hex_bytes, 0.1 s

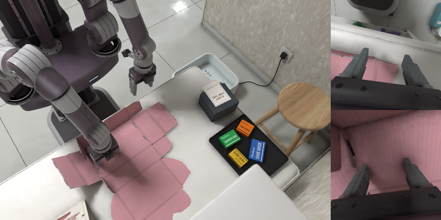R -196 1042 367, 0 100 0, 79 0 61, 70. L -74 974 639, -8 99 -7, 78 11 61, 70. Base. Camera 1754, 2 88 48, 100 -2 0

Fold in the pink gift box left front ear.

8007FF81B8008008004167EC8108CF83A81A7FD416800800800
